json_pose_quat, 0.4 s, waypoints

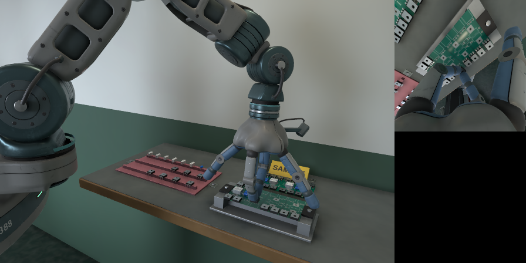R 616 102 65, -4 -6 -100, -55 -83 7, 2, tips 0 -10 157, 115 0 145, 0 11 157, -114 0 146. Base. Camera 455 -417 341, 6 96 -27, 100 -6 3
{"arm": {"position": [0.616, 0.102, 0.065], "rotation": [0.032, 0.957, -0.290, -0.009], "gripper": 0.002, "thumb": [0.000, -0.010, 0.157], "index": [0.115, 0.000, 0.145], "middle": [0.000, 0.011, 0.157], "ring": [-0.114, 0.000, 0.146]}, "base": [0.000, 0.000, 0.000]}

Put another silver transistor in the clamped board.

{"arm": {"position": [0.617, 0.102, 0.058], "rotation": [0.032, 0.957, -0.289, -0.009], "gripper": 0.000, "thumb": [0.000, -0.007, 0.156], "middle": [0.000, 0.008, 0.156], "ring": [-0.114, 0.000, 0.145]}}
